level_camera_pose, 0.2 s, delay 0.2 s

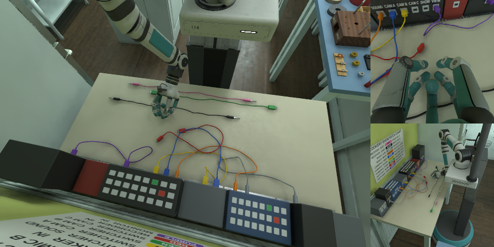R -157 690 365, -35 58 -74, -32 66 68, 25, tips 0 -28 146, 27 -9 147, 7 10 147, 12 -17 93, -12 -4 147. Base. Camera 735, -6 91 41, 100 7 0
R461673341465558426468566568025t500500500i500500500m500500500r500500500l500500500 B500500500

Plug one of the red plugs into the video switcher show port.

R461673341465558427468566568029i500500499m504506500l494498500
